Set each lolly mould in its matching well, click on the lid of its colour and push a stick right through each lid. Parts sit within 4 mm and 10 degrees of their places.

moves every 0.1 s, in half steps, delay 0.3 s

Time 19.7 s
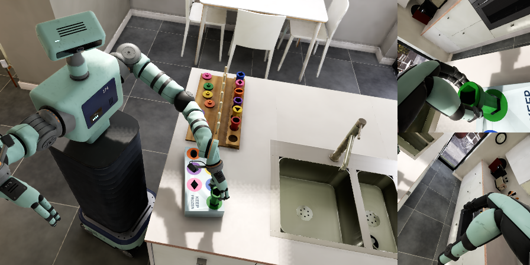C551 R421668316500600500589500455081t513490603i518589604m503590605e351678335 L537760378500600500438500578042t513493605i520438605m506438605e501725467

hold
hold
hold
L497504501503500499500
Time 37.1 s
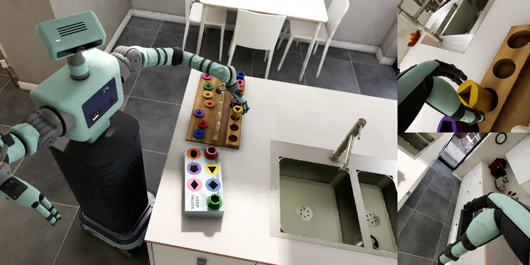C551 R421668316500600500589500455081t513490603i518589604m503590605e352678335 L570773506500600500413500550059t513497605i520425605m506425605e487733555

Lt500496500i500505500m500505500
Lt500496500i500505500m500505500
Lt500499500i500500501m499500500
Lt500494500i500502500m500502500
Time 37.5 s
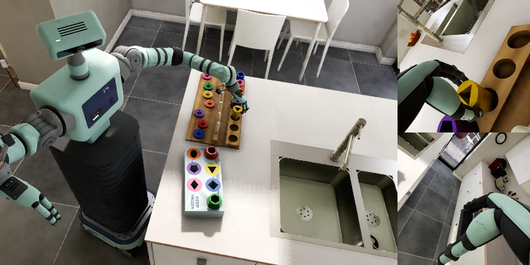C551 R421668316500600500589500455081t513490603i518589604m503590605e352678335 L570773506500600500413500550047t513491605i520433605m506432605e487733555

Lt501488499i499504500m500504499
Lt501485498i499506498m500506498
Li499506499
L497480501t500486498i499508499m500508498
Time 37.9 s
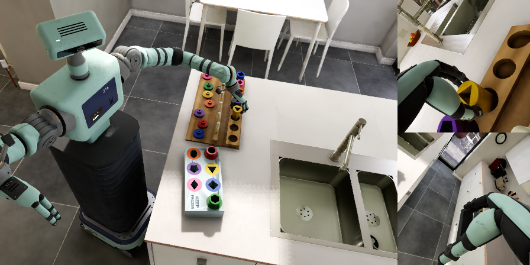C551 R421668316500600500589500455081t513490603i518589604m503590605e352678335 L570773506500600500413500550044t513490605i520434606m505434605e487733555

L497450501
L494428487498498499500e509474503
L484422465
L474436440500496500500
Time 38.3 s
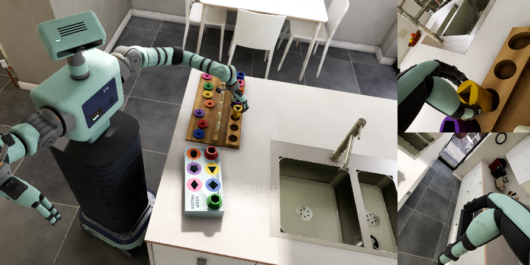C551 R421668316500600500589500455081t513490603i518589604m503590605e352678335 L570771506500600501413500550042t513489605i520435605m505434605e487733555

L466460419500494500500
L462478407499494502500
L461484402499494502500
L461486404500492500500
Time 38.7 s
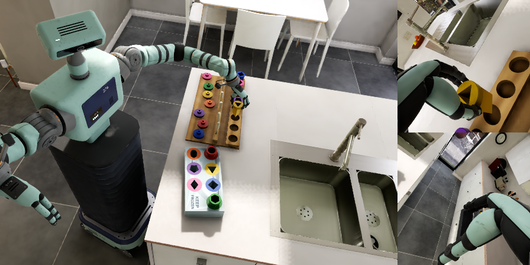C551 R421668316500600500589500455081t513490603i518589604m503590605e351678335 L566757496501600500412501547042t513489605i520435605m505434605e490727555

L461486404498492499500
L460486406498494499500e533516439
L460486406498494499500
L460486406497494501500
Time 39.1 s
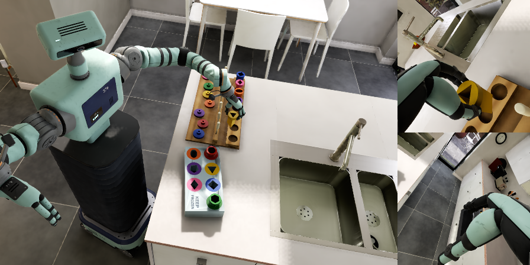C551 R421668316500600500589500455081t513490603i518589604m503590605e352678335 L558754475500600501409500542042t513489605i520435605m505434605e496727547

L462486407499494502500
L462488407500494500500
L461488404498494499500
L460488406497494501500
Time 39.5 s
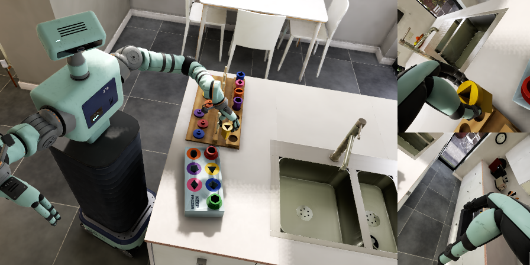C551 R421668316500600500589500455081t513490603i518589604m503590605e352678335 L549752454500600500407500538042t513489605i520435605m505434605e504729533

L461488409499494502500
L465500416500494500500
L471522431498494499500
L480540453498496499500
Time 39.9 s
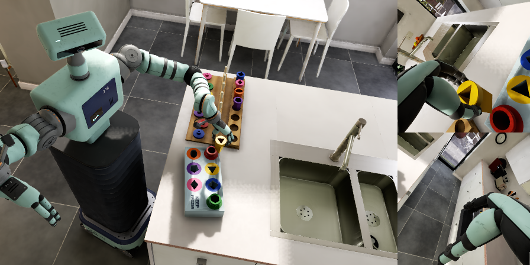C551 R421668316500600500589500455081t513490603i518589604m503590605e352678335 L541750432500600500406500533042t513489605i520435605m506434605e509729514

L488548479
L495538496
L499516504
L499502504
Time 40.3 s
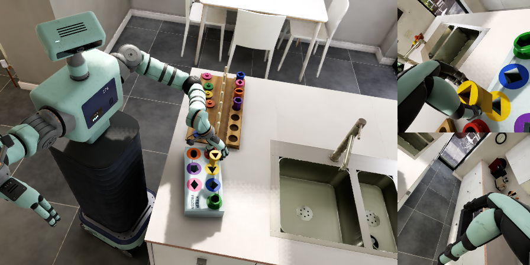C551 R421668315500600500589500455081t513490603i518589604m503590605e352678335 L536756418500600500405500530042t513489605i520435605m506434605e509731499

hold
hold
L499504502
L499510504
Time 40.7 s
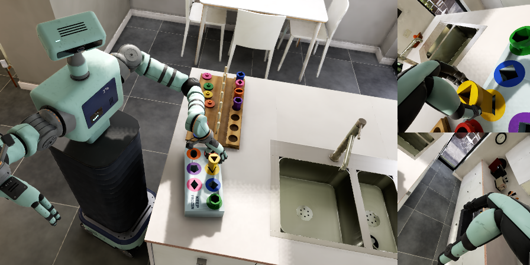C551 R421668316500600500589500455081t513490603i518589604m503590605e352678335 L535760418500600500405500530042t513489605i520435605m506434605e508733498

L499514504
L499518504
L499530504
L499542504
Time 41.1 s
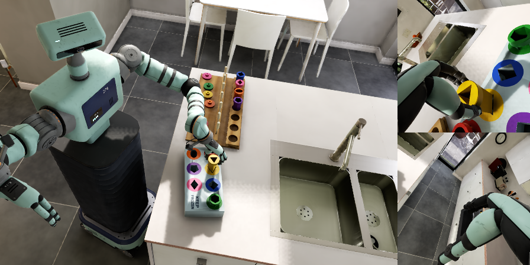C551 R421668316500600500589500455081t513490603i518589604m503590605e352678335 L535762418500600500405500530042t513489605i520435605m506434605e507734499

L499542502
L499536502
L499520504
hold
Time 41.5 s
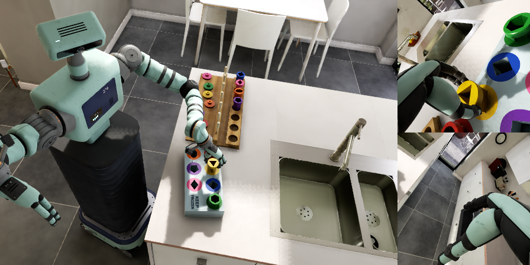C551 R421668316500600500589500455081t513490603i518589604m503590605e352678335 L535770418500600500405500530042t513489605i520435605m506434605e506737499

hold
Lt500493500i500504500m500504500
Lt500501500i500501500m500501500
Li500499500m500499500
Lt500501500i500498500m500498500
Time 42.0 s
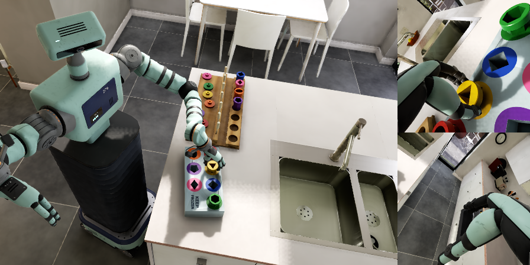C551 R421668316500600500589500455081t513490603i518589604m503590605e352678335 L535774418500600500405500530042t513489604i520435605m505434605e505740500

Lt500501500i500497500m500497500
Lt500503500i500497500m500497500
Lt500507500i500491500m500492500
L499496502t500506500
Lt500504500m500495500
hold
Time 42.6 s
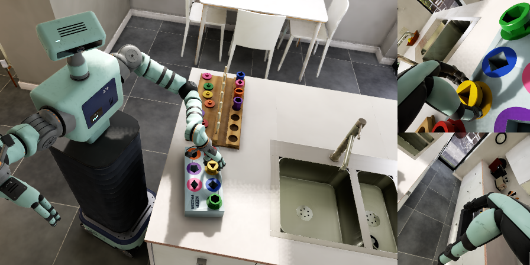C551 R421668316500600500589500455081t513490603i518589604m503590605e352678335 L535774418500600500405500530048t512492605i520432606m506431605e505740500

hold
hold
L499478504
L499446504t500499500
L504420514
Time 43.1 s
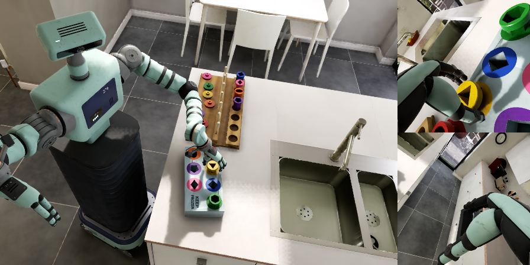C551 R421668316500600500589500455081t513490603i518589604m503590605e352678335 L535774418500600500405500530061t512498605i520424606m506425605e505740500

L507408528500498500500
L515410549500494500500
L522424571502492501500
L530442586502490501500
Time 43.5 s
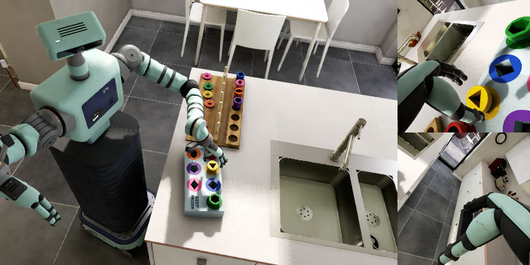C551 R421668316500600500589500455081t513490603i518589604m503590605e352678335 L535764419500600500405500530060t512497605i520424606m506425605e507736500

L532464598500490500500
L535480603500488500500
L534490605500488500500
L534496605502488501500
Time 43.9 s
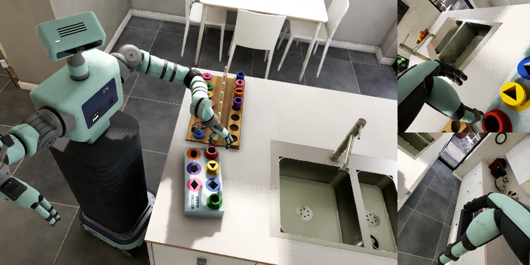C551 R421668316500600500589500455081t513490603i518589604m503590605e352678335 L540748433500600500403500525060t512497605i520424606m506425605e510728509

L537498603502488501500e475496574
L535496603500488500500e472494569
L535496603500488500500e469492568
L535498603501488498500
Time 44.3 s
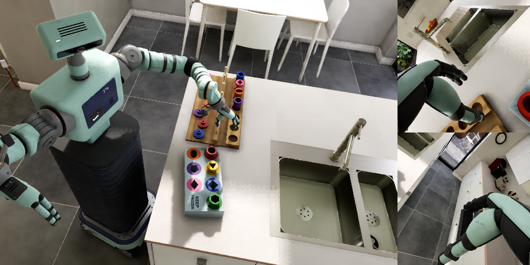C551 R421668316500600500589500455081t513490603i518589604m503590605e352678335 L548745455500600500401500516060t512497605i520424606m506425605e507725528

L534496605503488499500
L534496605502488501500
L533496602500488500500
L534500600501488498500
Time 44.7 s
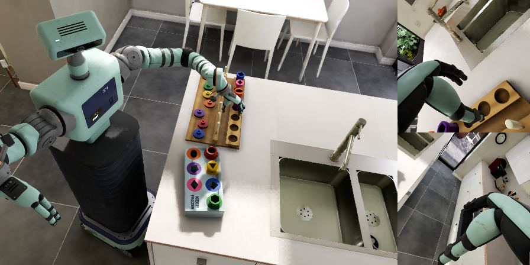C551 R421668316500600500589500455081t513490603i518589604m503590605e351678335 L556745477500600499400500507060t512497605i520424606m506425605e500723543

L532504598501488498500e472496533
L531514591502490501500
L527526583502490501500
L523538569501492498500
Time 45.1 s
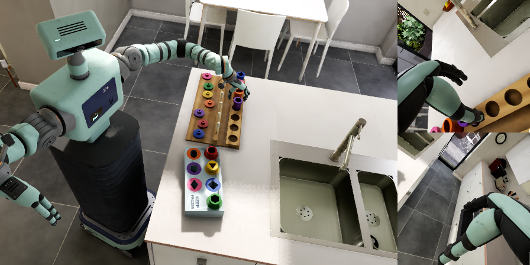C551 R421668316500600500589500455081t513490603i518589604m503590605e351678335 L564745499500600499400500499060t512497605i520424606m506425605e493719554

L516550554501494498500
L511556537
L506558521500496500500
L501544509
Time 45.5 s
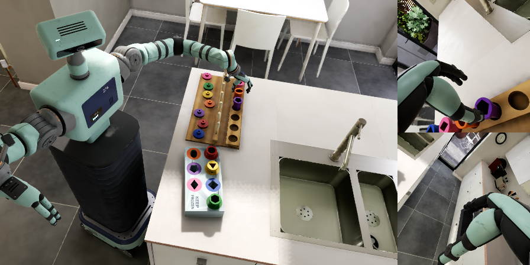C551 R421668316500600500589500455081t513490603i518589604m503590605e351678335 L571751517500600499400500492060t512497605i520424606m506425605e488721559

L497520501
hold
hold
hold
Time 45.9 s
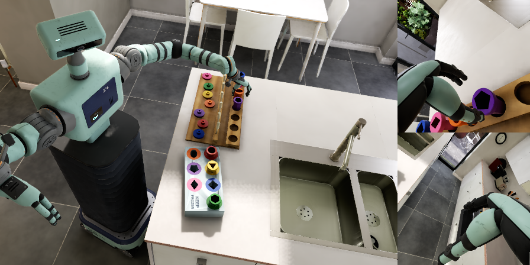C551 R421668316500600500589500455081t513490603i518589604m503590605e351678335 L573763523500600499401500489060t512497605i520424606m506425605e486726559

L496514499
L494534498
L496540499
L497536501
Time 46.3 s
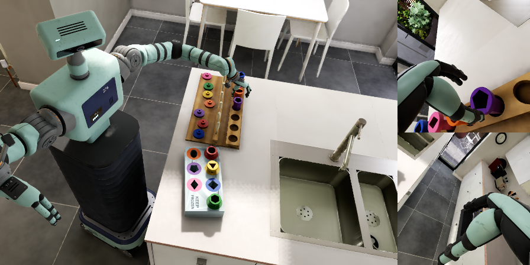C551 R421668316500600500589500455081t513490603i518589604m503590605e351678335 L572764522500600500401500489060t512497605i520424606m506425605e486726559

L497522501
hold
hold
hold
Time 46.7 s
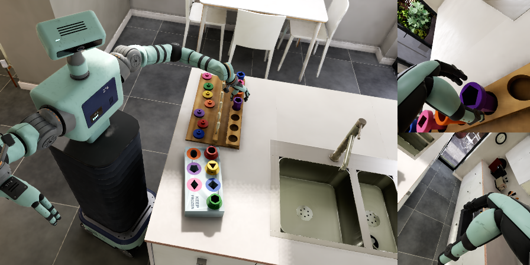C551 R421668316500600500589500455081t513490603i518589604m503590605e351678335 L572772522500600500401500489060t512497605i520424606m506425605e485730558

Lt500496500i500504500m500505500
hold
Lt500496500m500505500
Lt500496500i500504500m500505500
Lt500496500i500504500m500505500
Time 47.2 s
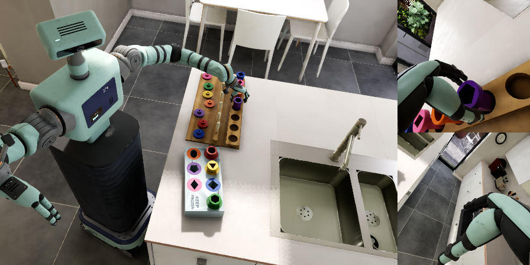C551 R421668316500600500589500455081t513490603i518589604m503590605e351678335 L572773522500600500401500489057t512495605i520426606m506427605e485731558

Lt500496500i500504500m500505500
Lt500496500i500504500m500505500
Lt500501500i500505500m499500500
Li500505500m500499500
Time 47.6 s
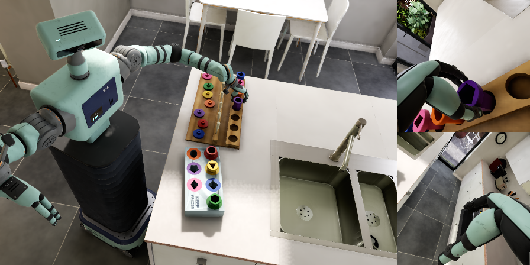C551 R421668316500600500589500455081t513490603i518589604m503590605e351678335 L572773522500600500401500489047t512491605i520431606m506433605e485731558

Li500505500
Lt500496500i500501500m500502500
Lt501490499i500503499m500505499
Lt501484499i499505499m500507499
